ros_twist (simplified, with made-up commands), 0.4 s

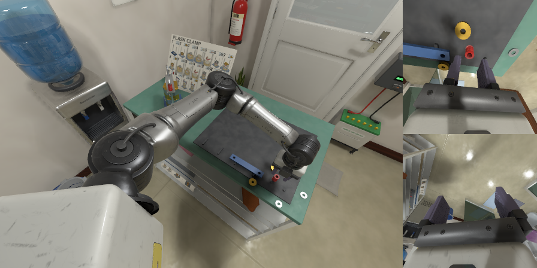R 479 -335 299, 0 0 -100, 0 -100 0, 94. L 510 297 78, 0 0 -100, 72 -69 0, 36. Base. Head 83 53. Camera 169 74 674, 7 60 -80, 99 -12 0

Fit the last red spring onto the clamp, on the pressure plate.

right_twist: {linear: {x: 0.000, y: 0.000, z: 0.000}, angular: {x: 0.00, y: 0.00, z: 0.00}}
right_gripper: {position: 0.094}
left_twist: {linear: {x: 0.001, y: 0.002, z: -0.024}, angular: {x: 0.00, y: 0.00, z: 0.00}}
left_gripper: {position: 0.036}
cmd_vel: {linear: {x: 0.000, y: 0.000}, angular: {z: 0.000}}
head: {pan: 0.00, tilt: 0.00}
